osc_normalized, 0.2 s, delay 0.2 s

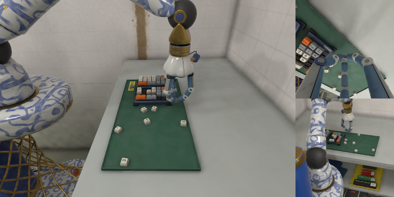R 627 -4 59, 0 -1 -100, 24 -97 1, 14, tips 0 -15 147, 12 7 147, -14 8 146. Base. Camera 554 -497 372, -4 84 -54, 100 3 -3

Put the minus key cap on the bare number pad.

[-0.042, 0.038, 0.000, 0.004, 0.012, 0.486, 1.00, 0.000, 0.000, 0.000, 0.000, 0.000, 0.000, 0.000, 0.000, 0.000, 0.000, 0.000, 0.000]
